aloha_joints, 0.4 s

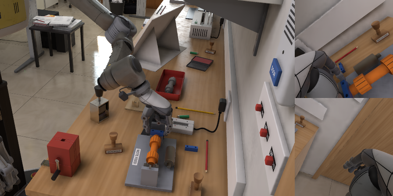R joints 7 47 4 131 40 -93 28, 525 -424 230, 0 0 -100, 100 0 0, 104, tips 9 -10 133, 25 112 135, 7 113 135, -11 113 131. L joints 50 25 -68 90 18 -85 91, 687 66 73, 0 0 -100, -95 -31 0, 26, tips 14 -21 134, 16 -81 136, 7 -47 80, -11 -43 72. Torso joints 889. Base. Camera 988 -705 690, -35 79 -51, 90 44 6
[0.865, 0.441, -1.179, 1.564, 0.310, -1.480, 1.580, 0.25, 0.014, -0.021, 0.134, 0.016, -0.081, 0.136, 0.007, -0.047, 0.080, -0.011, -0.043, 0.072, 0.117, 0.813, 0.076, 2.292, 0.707, -1.623, 0.484, 1.00, 0.009, -0.010, 0.133, 0.025, 0.112, 0.135, 0.007, 0.113, 0.135, -0.011, 0.113, 0.131, 0.889, 0.000, 0.000, 0.000]

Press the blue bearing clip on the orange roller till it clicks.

[0.865, 0.441, -1.179, 1.565, 0.310, -1.481, 1.580, 0.08, 0.015, -0.033, 0.132, 0.018, -0.065, 0.133, 0.007, -0.047, 0.077, -0.011, -0.043, 0.069, 0.116, 0.813, 0.076, 2.292, 0.707, -1.622, 0.484, 1.00, 0.009, -0.010, 0.133, 0.025, 0.112, 0.135, 0.007, 0.113, 0.135, -0.011, 0.113, 0.131, 0.889, 0.000, 0.000, 0.000]
